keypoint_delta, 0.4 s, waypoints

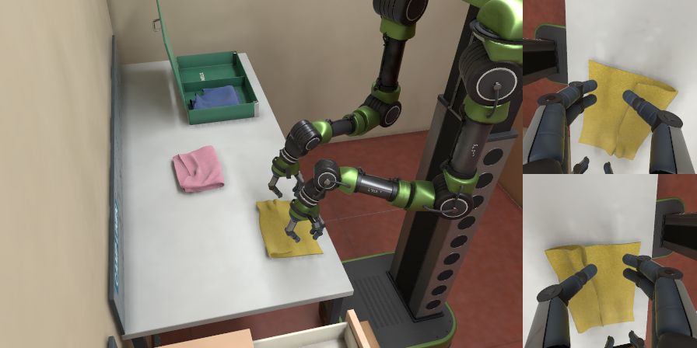R 96 1088 1191, 10 99 3, 98 -11 18, 36, tips 0 -27 145, 12 26 147, -12 26 147. L 143 1088 996, 10 99 2, -95 11 -30, 36, tips 0 27 146, 12 -26 147, -12 -26 147. Base. Camera 1953, 0 65 76, 100 -1 0

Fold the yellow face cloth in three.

R527507504484498496493502497t500498500i500502500m500502500 L520507501484498498493503499t500502500i500498500m500498500 B500500500
